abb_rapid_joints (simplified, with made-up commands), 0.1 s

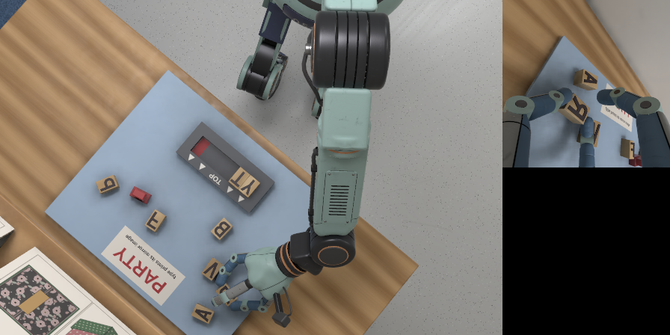R joints -17 34 99 89 -46 12, 624 12 55, 62 -54 -57, -37 -84 40, 37, tips 0 -28 146, 21 12 145, -23 15 146. Torso joints 199. Base. Camera 533 34 1386, -11 -4 -99, -33 95 0
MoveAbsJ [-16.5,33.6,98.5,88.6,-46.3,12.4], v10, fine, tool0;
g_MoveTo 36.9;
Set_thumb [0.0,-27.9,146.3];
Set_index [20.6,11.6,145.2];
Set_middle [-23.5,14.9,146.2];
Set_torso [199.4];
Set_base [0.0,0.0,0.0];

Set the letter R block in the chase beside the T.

MoveAbsJ [-15.6,28.8,103.5,84.3,-42.9,12.6], v200, fine, tool0;
g_MoveTo 18.9;
Set_thumb [0.0,-20.9,144.4];
Set_index [15.7,9.4,143.6];
Set_middle [-16.8,9.0,143.7];
